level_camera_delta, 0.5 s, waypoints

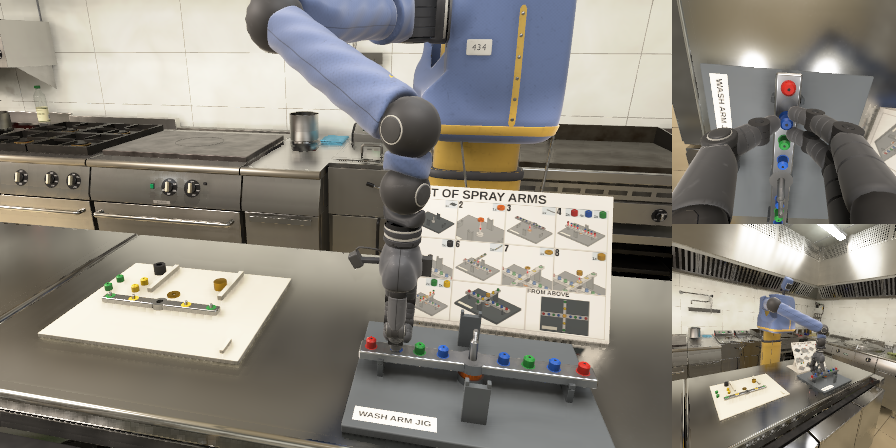R 105 473 695, 0 100 1, 20 -1 98, 8, tips 0 -16 176, 15 14 178, -15 14 178. Base. Camera 565, 0 36 93, 100 0 0

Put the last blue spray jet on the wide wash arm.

R500508500500500500497t500502500i500499500m500499500 B500500500
